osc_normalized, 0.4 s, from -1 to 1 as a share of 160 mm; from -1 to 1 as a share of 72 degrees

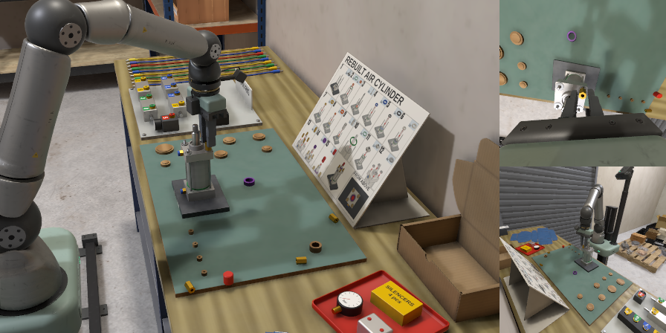R 472 221 1046, 0 0 -100, 27 -96 0, 19. Base. Camera 244 -1004 1667, 23 84 -49, 96 -26 -1

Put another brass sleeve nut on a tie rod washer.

[0.005, -0.004, 0.028, 0.002, -0.003, 0.021, 0.65, 0.000, 0.000, 0.000]
